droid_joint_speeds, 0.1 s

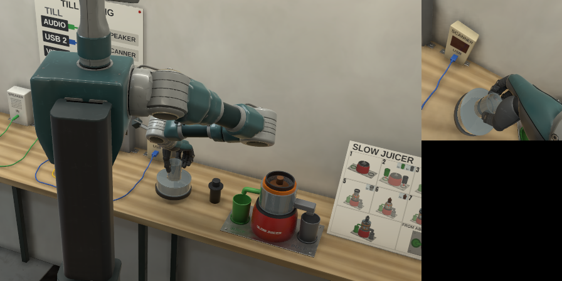R joints 46 46 -88 112 12 -84 109, 457 -155 875, 2 0 -100, 86 -50 1, 38, tips 16 21 124, 21 72 126, 4 74 126, -13 67 122, -28 68 109. Torso joints 837. Base. Camera -1188 -296 1989, 85 1 -52, 5 -100 6

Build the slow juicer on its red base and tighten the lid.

[0.30, 0.59, 0.05, 0.69, 0.25, 0.11, -0.41, 0.76, 0.000, 0.000, 0.000, 0.000, 0.000, 0.000, 0.000, 0.000, 0.000, 0.000, 0.000, 0.000, 0.000, 0.000, 0.000, -0.015, 0.000, 0.000, 0.00]
